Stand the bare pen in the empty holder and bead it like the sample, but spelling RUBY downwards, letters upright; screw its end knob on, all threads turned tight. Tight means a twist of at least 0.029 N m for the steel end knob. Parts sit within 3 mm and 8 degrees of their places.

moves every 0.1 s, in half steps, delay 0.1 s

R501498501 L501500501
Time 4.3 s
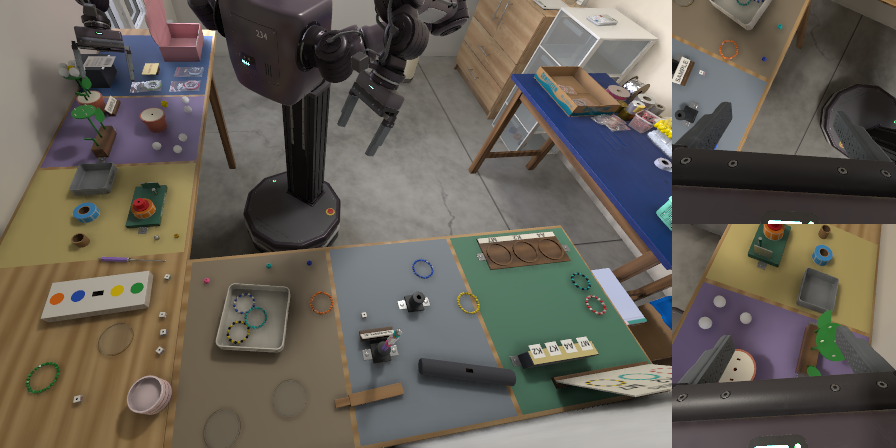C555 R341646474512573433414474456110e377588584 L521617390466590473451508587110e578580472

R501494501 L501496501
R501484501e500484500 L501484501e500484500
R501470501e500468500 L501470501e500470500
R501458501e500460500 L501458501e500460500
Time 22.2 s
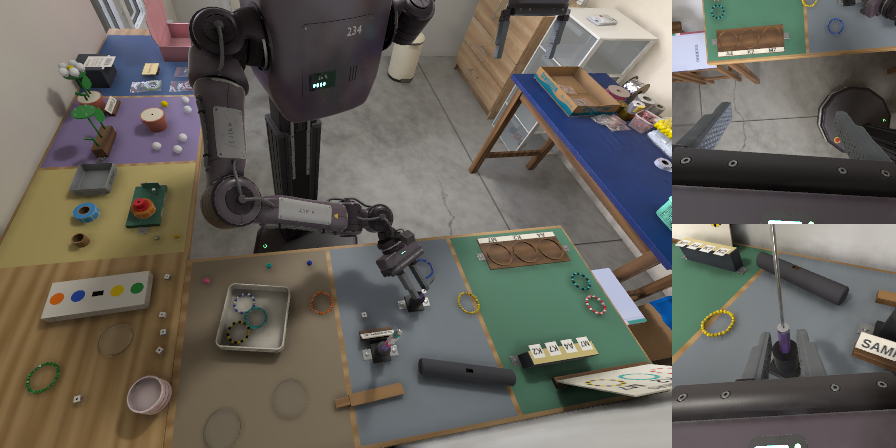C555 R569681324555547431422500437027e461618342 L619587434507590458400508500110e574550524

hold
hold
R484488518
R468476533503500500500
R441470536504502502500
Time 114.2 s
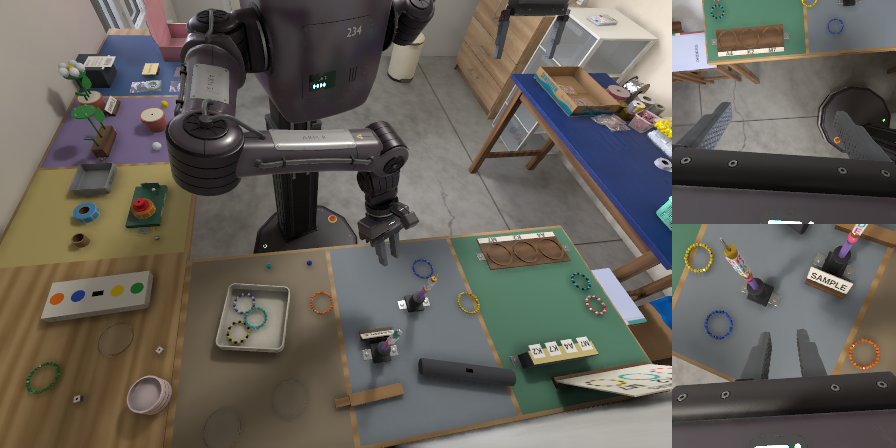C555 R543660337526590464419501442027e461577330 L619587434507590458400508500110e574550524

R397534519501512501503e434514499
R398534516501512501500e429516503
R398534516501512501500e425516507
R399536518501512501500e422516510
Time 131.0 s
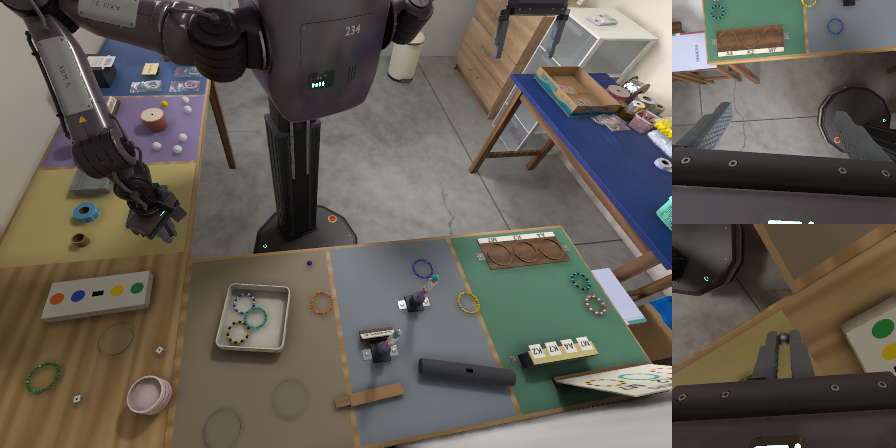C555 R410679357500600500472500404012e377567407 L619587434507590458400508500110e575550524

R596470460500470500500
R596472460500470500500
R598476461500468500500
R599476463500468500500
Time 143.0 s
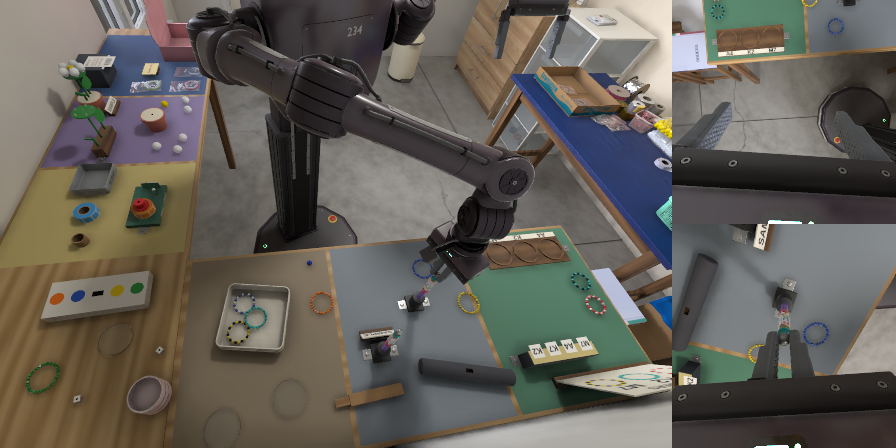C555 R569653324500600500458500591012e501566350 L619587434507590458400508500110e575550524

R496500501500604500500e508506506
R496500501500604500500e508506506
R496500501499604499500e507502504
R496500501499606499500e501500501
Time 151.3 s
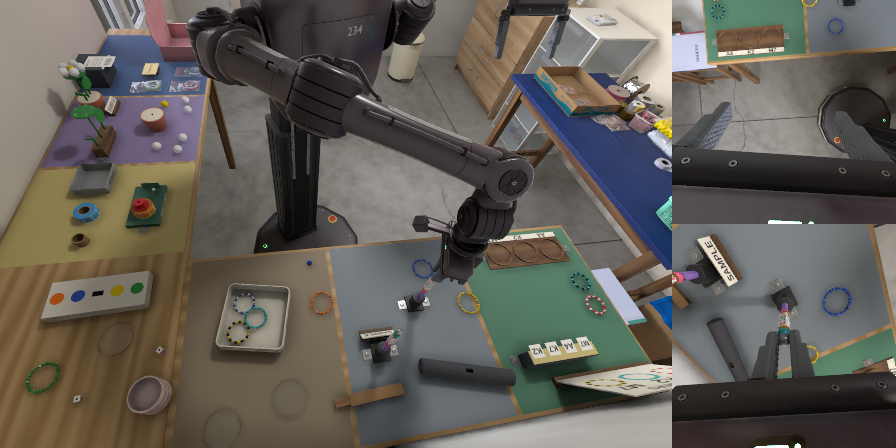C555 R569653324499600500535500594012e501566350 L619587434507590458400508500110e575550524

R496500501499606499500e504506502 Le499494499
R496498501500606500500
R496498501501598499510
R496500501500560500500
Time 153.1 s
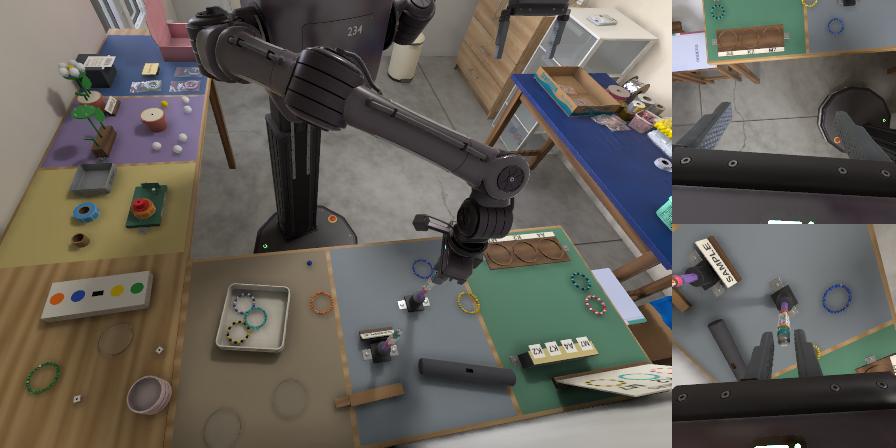C555 R569653324500600500519500598022e501563351 L619587434507590458400508500110e574550524

R496498501500394500500e507504504
R496498501500394500500e506506503
R497498500500394500500e507506504
R496500501500394500500e506506503
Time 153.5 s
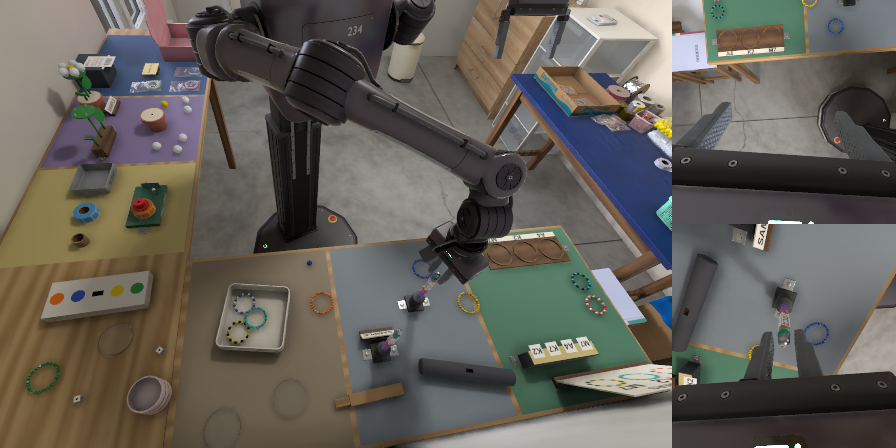C555 R569653324500600500450500586022e501561352 L619587434507590458400508500110e574550524

R497500503500394500500e503502503
R496498501500394500500e503500503
R496498501500394500500e503502503
R496498501500394500500e506506503
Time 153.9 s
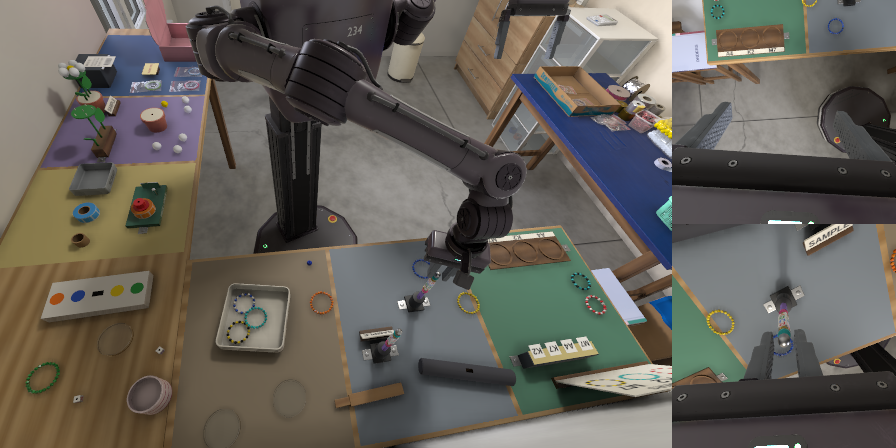C555 R569653324499600500401500513022e501561352 L619587434507590458400508500110e574550524

R497498500500394500500e506506503
R499498501500394500500e503502503
R497500503500394500500e503502503
R496498501500396500500e504506502
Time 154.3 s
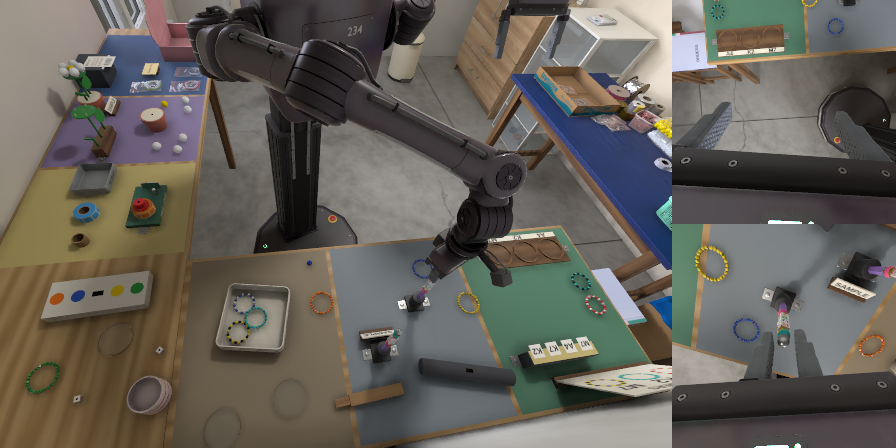C555 R569653324500600500423499436022e501561352 L619587434507590458400508500110e574550524

R496498501500394500500e503506500
R496500501501394499500e504504502
R497498503500394500500e503502503
R497496500500394500500e507506504
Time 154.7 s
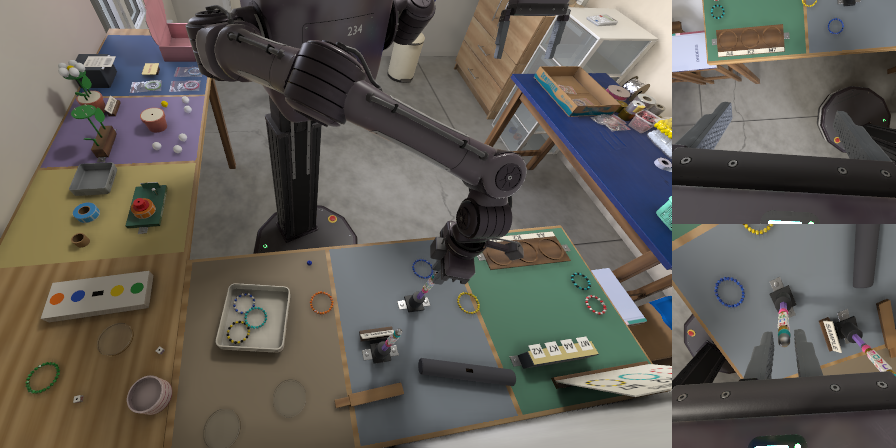C555 R569654324500600500493500400022e501562351 L619587434507590458400508500110e574550524

R496498501500394500500
R497500503500394500500e505498506
R496498501500394500500
R497498503500394500500
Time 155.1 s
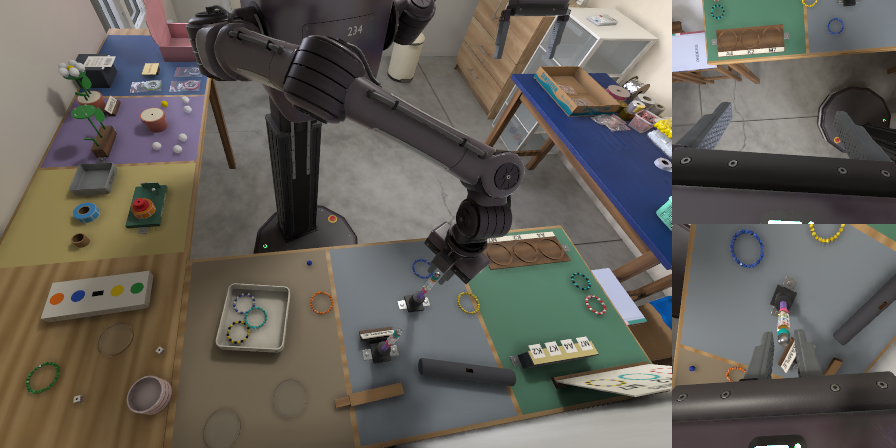C555 R569653324500600499560500420022e501561352 L619587434507590458400508500110e574550524

R496498501500394500500
R496498501501402501500
R496498501500440500500
R496498501500480500500
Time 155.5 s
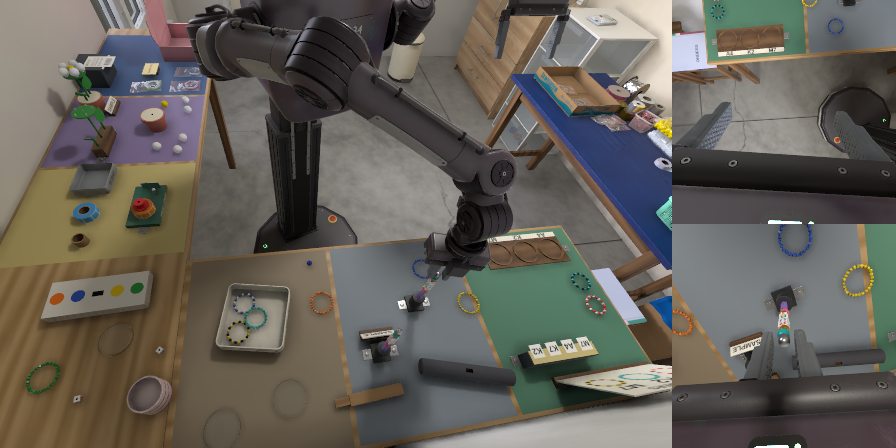C555 R569653324500600500600500497022e502556355 L619587434507590458400508500110e574550524

hold
R497500500500502500487
hold
R497498503
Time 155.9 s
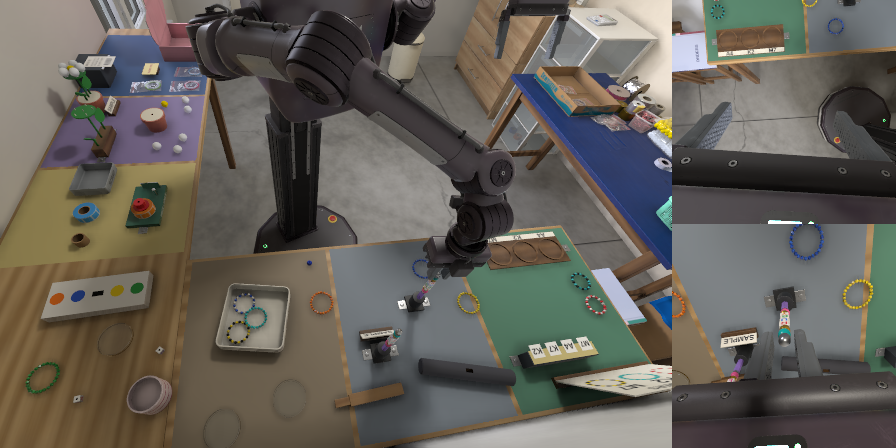C555 R569653324499600500600501506022e502555355 L619587434507590458400508500110e574550524

hold
hold
hold
R497498500500500500496
hold
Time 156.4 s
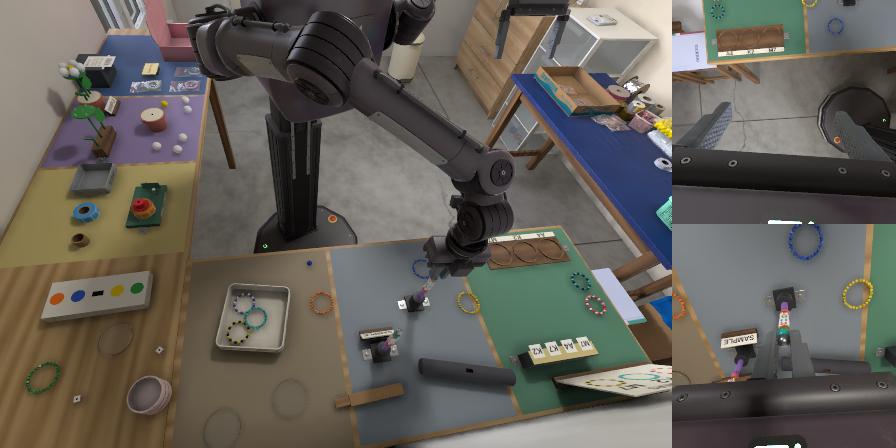C555 R569653324499600500600501505012e502555355 L619587434507590458400508500110e574550524

hold
R496498501499544499500
R496498501499590499500
R497498500500606500500
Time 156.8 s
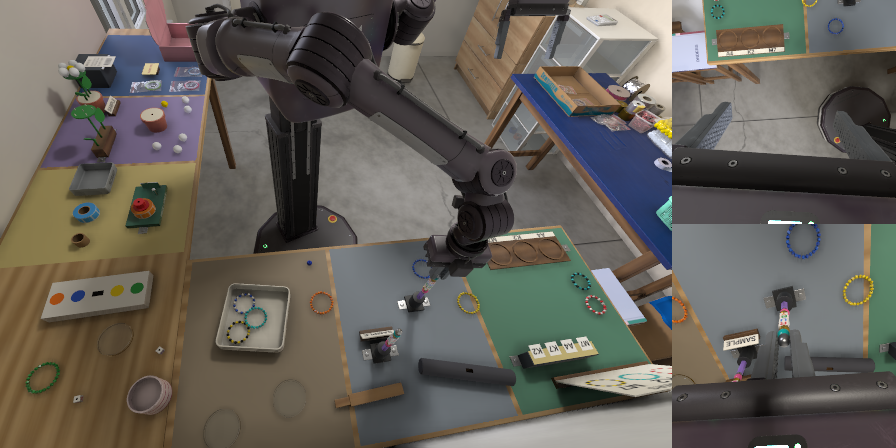C555 R569653324499600500600501501012e502556354 L619587434507590458400508500110e574550524

R499498501500606500500
R497500503499604499500
R496500501499604499500
R496498501499606499500
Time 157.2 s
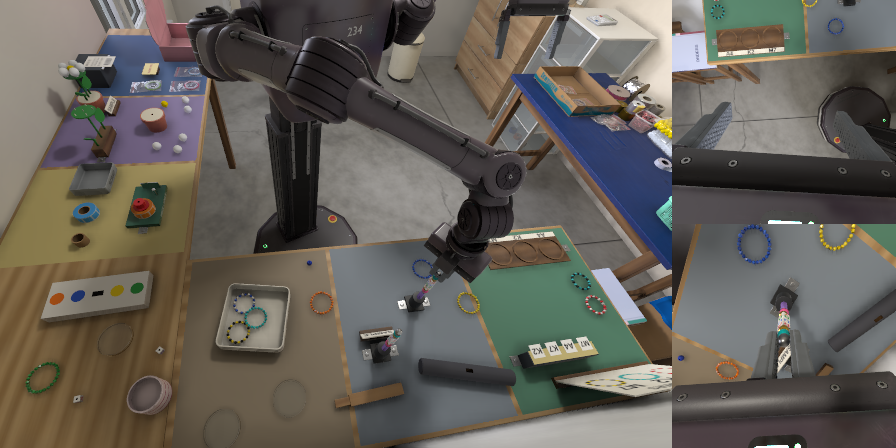C555 R570653324500600500563500422012e501561352 L619587434507590458400508500110e574550524

R496498501500606500500
R496498501501604499500
R496498501499606499500e501512499
R496498501500606500500e505498506
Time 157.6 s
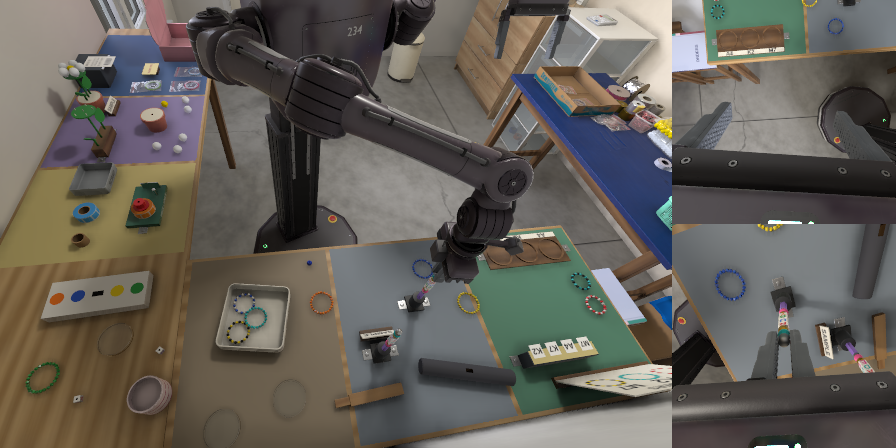C555 R569653324500600500496500400012e501567350 L619587434507590458400508500110e574550524

R496498501500606500500
R497498503499606499500e507504504
R496500501500604500500e504498504
R496498501500604500500e510502507
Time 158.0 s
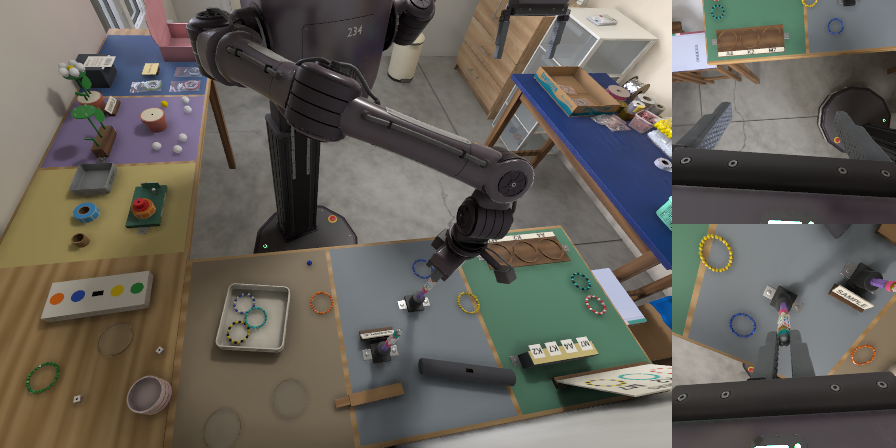C555 R569653324500600500418500442012e501567350 L619587434507590458400508500110e574550524

R497498503500606500500e508506506
R497498503499606499500e508502506
R496498501499606499500e503500503
R496498501500606500500e504502504
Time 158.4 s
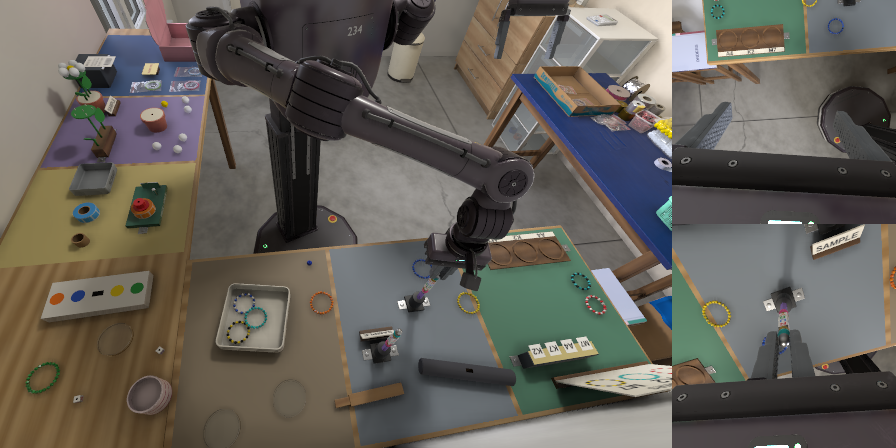C555 R569653324500600499402500519012e501567350 L619587434507590458400508500110e574550524

R496498501500606500500e510506507
R496498501500606500500e507506504
R496500501500606500500e504500504
R496500501499606499500
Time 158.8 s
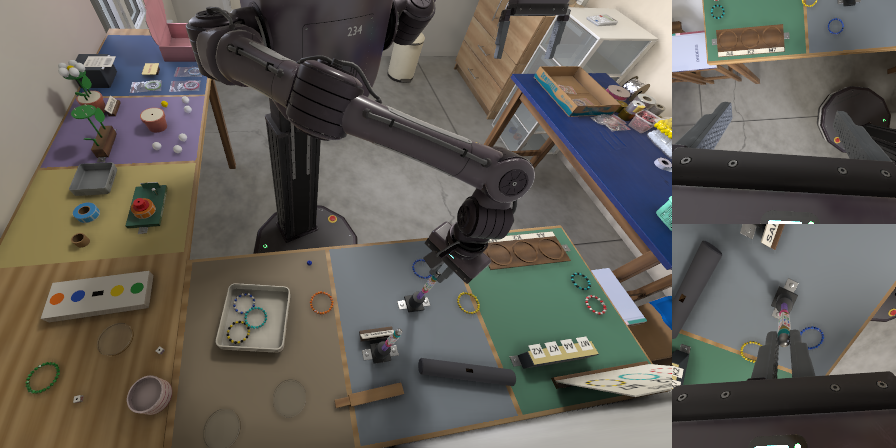C555 R569653324499600500446500584012e501567350 L619587434507590458400508500110e574550524

R496498501499606499500e507506504
R496498501500608500500e505500506
R496498501500606500500e504502504
R497498503500606500500e504502504
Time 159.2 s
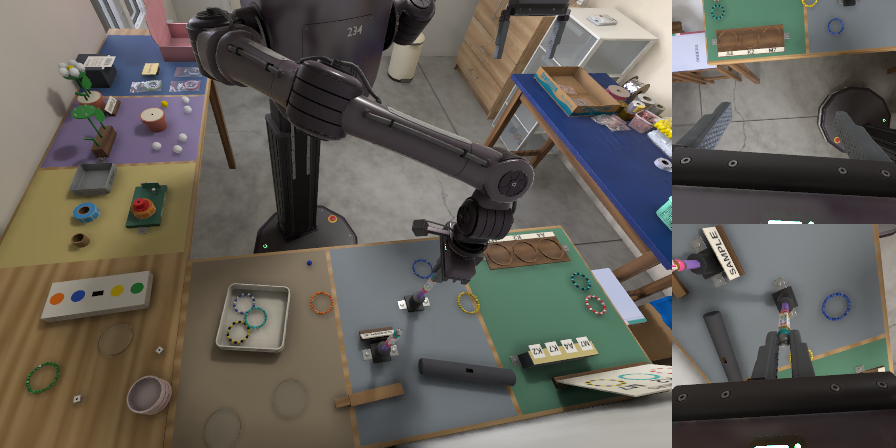C555 R569653324499600500525501597012e501567350 L619587434507590458400508500110e574550524

R496498501500606500500e507506504
R496498501499606499500
R496498501499598499510e500516497
R496498501501560499500
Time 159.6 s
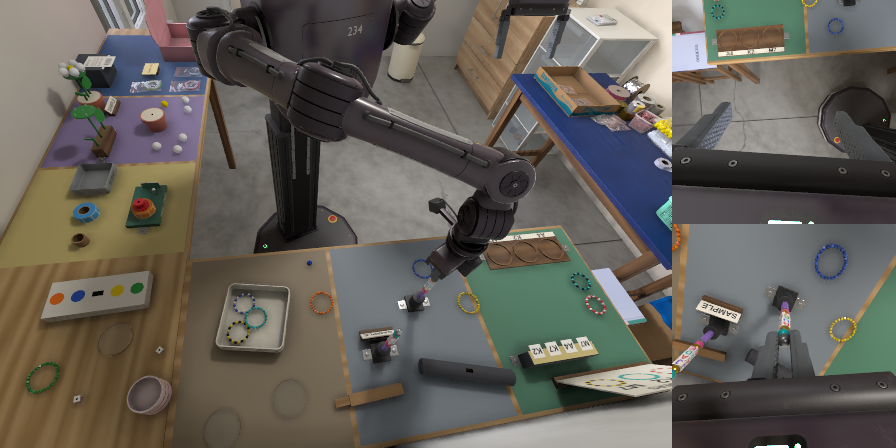C555 R569653324499600500588501548012e501568350 L619587434507590458400508500110e574550524

R496498501501522499500
hold
hold
hold
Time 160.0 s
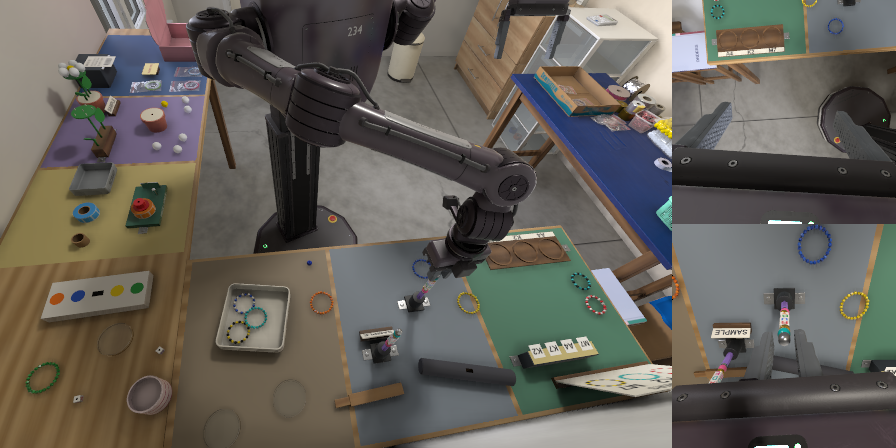C555 R569653324500600500597500522022e501569349 L619587434507590458400508500110e574550524

R497500503500454500500
R497500503500408500500
R497498503500394500500e508478512
R496496501500394500500
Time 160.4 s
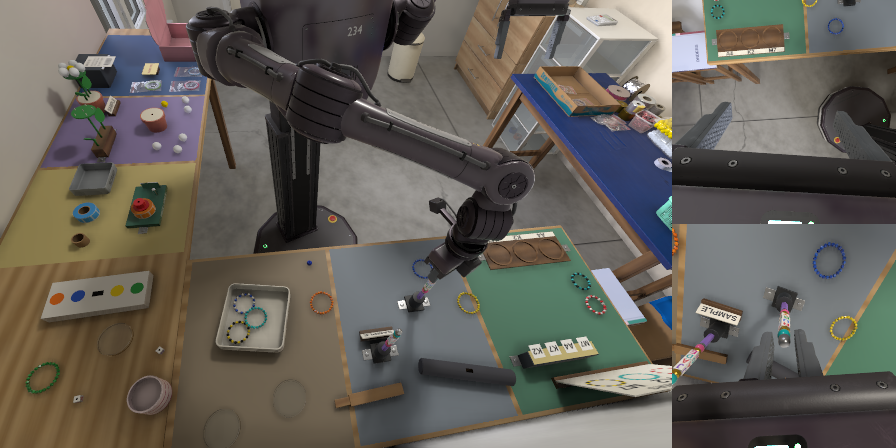C555 R569654324500600500578500562022e501568350 L619587434507590458400508500110e574550524

R496498501500394500500
R496498501500394500500
R496498501500396500500
R496498501500396500500e504500504
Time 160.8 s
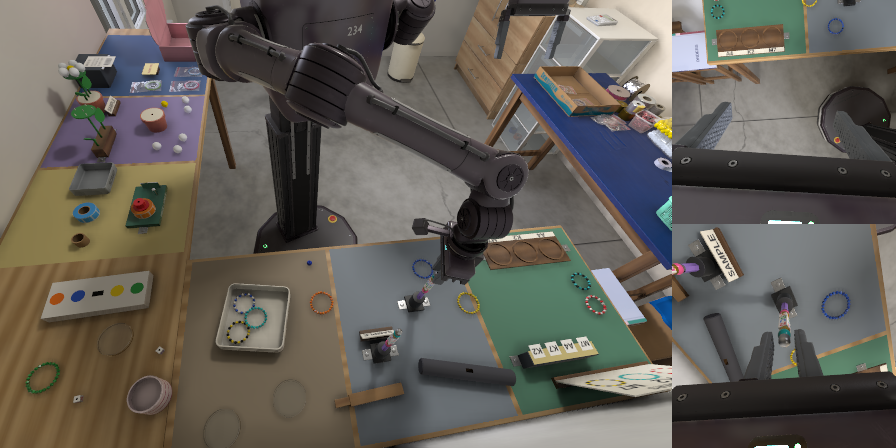C555 R569653324499600500518500598022e501562352 L619587434507590458400508500110e574550524

R496498501500394500500
R497500500500394500500e503504503
R499498501500394500500e504508502
R496498501500394500500e503506500
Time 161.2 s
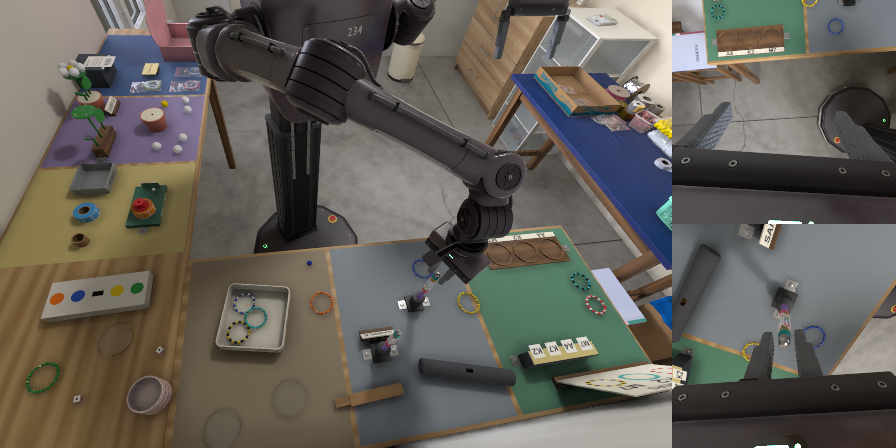C555 R569653324499600500433500574022e501561352 L619587434507590458400508500110e574550524

R496498501500394500500e503502503
R496500501500394500500e503502503
R496498501500394500500e504506502
R496498501500394500500e504506502
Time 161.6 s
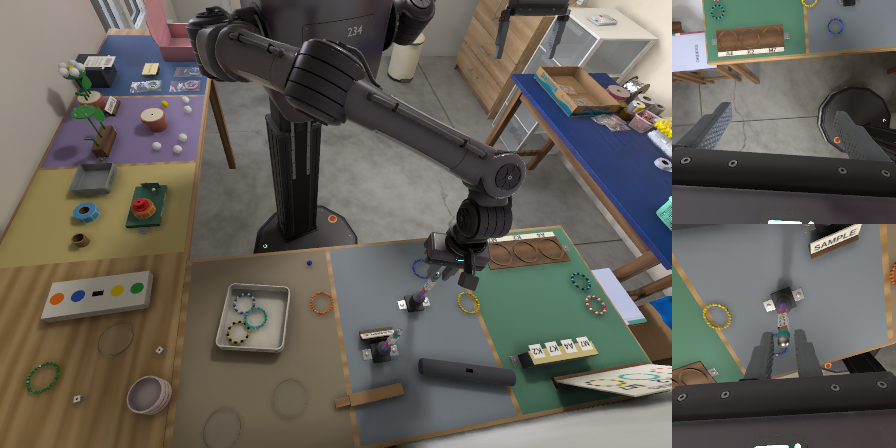C555 R569653324500600499400500502022e501561352 L619587434507590458400508500110e574550524

R499500501500394500500e504502504
R499498501500396500500e504502504
R497498503500394500500e504506502
R496498501500394500500e504504502
